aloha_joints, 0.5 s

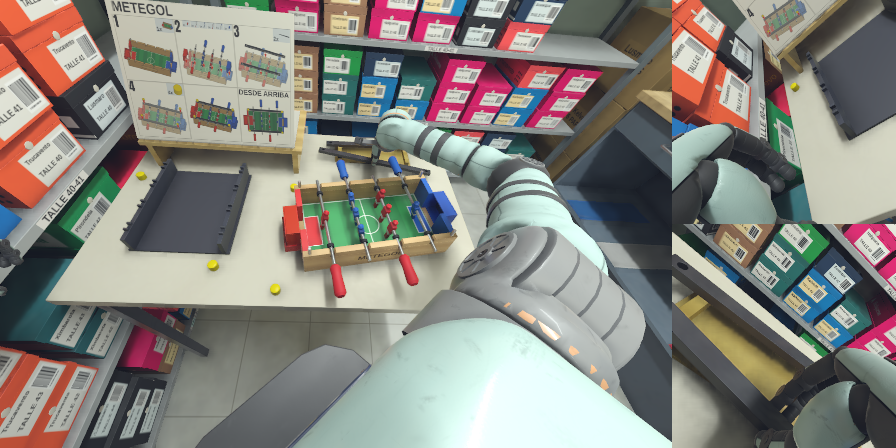R joints 23 71 -22 80 61 -70 86, 503 -582 29, 4 4 -100, 65 -76 0, 15, tips 13 26 105, 18 54 106, 3 54 105. L joints 52 57 -32 111 84 -93 60, 528 201 172, 0 0 -100, -94 35 0, 36, tips 13 -15 104, 18 -64 106, 3 -64 106. Torso joints 254. Base. Head -40 49. Camera 111 -51 552, 42 -42 -80, -64 -77 7
[0.903, 0.993, -0.555, 1.942, 1.469, -1.630, 1.045, 0.45, 0.013, -0.015, 0.104, 0.018, -0.064, 0.106, 0.003, -0.064, 0.106, 0.397, 1.246, -0.385, 1.402, 1.058, -1.222, 1.493, 0.18, 0.013, 0.026, 0.105, 0.018, 0.054, 0.106, 0.003, 0.054, 0.105, 0.254, 0.000, 0.000, 0.000, -0.694, 0.849]

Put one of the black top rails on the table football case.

[0.903, 0.993, -0.555, 1.942, 1.469, -1.630, 1.045, 0.45, 0.013, -0.015, 0.104, 0.018, -0.064, 0.105, 0.003, -0.064, 0.106, 0.426, 1.419, -0.301, 1.543, 1.289, -1.414, 1.531, 0.00, 0.013, 0.031, 0.103, 0.018, 0.051, 0.106, 0.003, 0.052, 0.105, 0.254, 0.000, 0.000, 0.001, -0.694, 0.849]
